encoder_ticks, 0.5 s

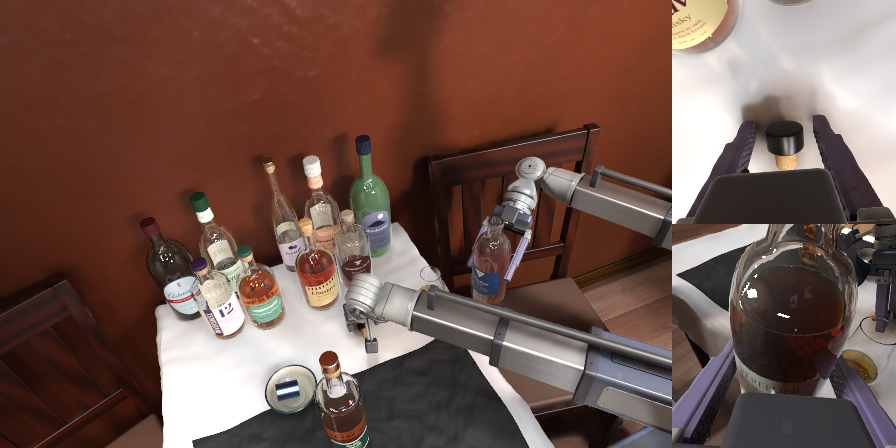R joints -24 116 147 63 -97 -93, 544 280 133, -48 76 -45, 85 53 -1, 71. L joints 40 107 118 17 -76 -52, 618 557 19, 37 -7 -93, -18 -98 0, 50. Torso joints 500. Camera 11 748 922, 71 -20 -67, -38 -92 -13
1776,116,147,2766,940,985,71,2504,107,118,2247,1182,1451,50,500

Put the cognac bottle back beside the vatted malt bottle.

1777,116,147,2767,939,984,61,2528,98,108,2350,1234,1397,54,501
